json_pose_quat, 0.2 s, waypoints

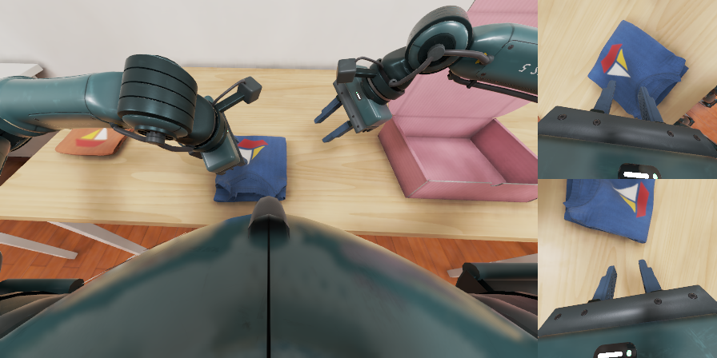R 433 -129 897, 23 44 -87, 86 34 39, 40. L 368 67 889, 49 -19 -85, -83 -39 -39, 40. Base. Head 0 55. Camera 101 0 1167, 57 0 -82, 0 -100 0
{"right": {"position": [0.433, -0.129, 0.897], "rotation": [0.021, -0.517, -0.817, -0.255], "gripper": 0.040}, "left": {"position": [0.368, 0.067, 0.889], "rotation": [0.064, -0.791, 0.548, -0.265], "gripper": 0.040}, "base": [0.000, 0.000, 0.000], "head": [-0.001, 0.959]}

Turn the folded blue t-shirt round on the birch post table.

{"right": {"position": [0.439, -0.125, 0.900], "rotation": [0.056, -0.481, -0.844, -0.230]}, "left": {"position": [0.360, 0.061, 0.891], "rotation": [0.055, -0.830, 0.499, -0.242]}}
